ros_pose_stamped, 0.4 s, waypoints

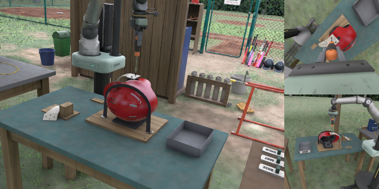R 330 550 410, 0 2 -100, 63 78 1, 31. Base. Camera 1489 1198 656, -83 -43 -37, -49 87 8
pose: {position: {x: 0.3301, y: 0.5501, z: 0.4105}, orientation: {x: -0.332, y: -0.943, z: -0.007, w: 0.004}}
gripper: {position: 0.0311}
base: {forward: 0.0000, left: 0.0000, turn_left: 0.000}

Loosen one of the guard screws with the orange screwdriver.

pose: {position: {x: 0.3311, y: 0.5496, z: 0.4044}, orientation: {x: 0.108, y: -0.994, z: -0.001, w: 0.002}}
gripper: {position: 0.0214}
base: {forward: 0.0000, left: -0.0002, turn_left: 0.000}
